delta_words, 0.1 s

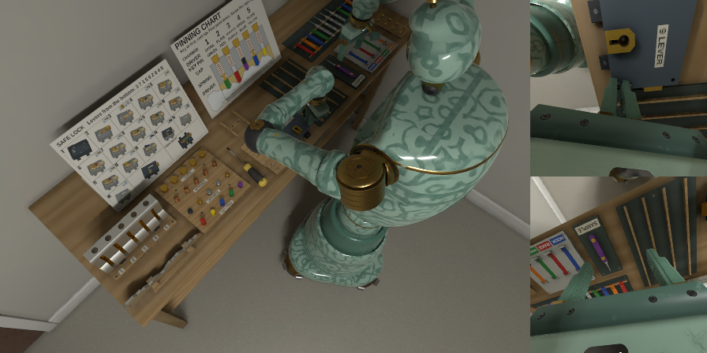R 338 903 960, 0 100 0, -75 0 -66, 83. L 201 1034 750, 0 100 0, -51 0 86, 7. Base. Camera 1950, 4 89 45, 100 -4 0

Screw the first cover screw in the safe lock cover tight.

R right 0 L right 1 cw 30 close 7
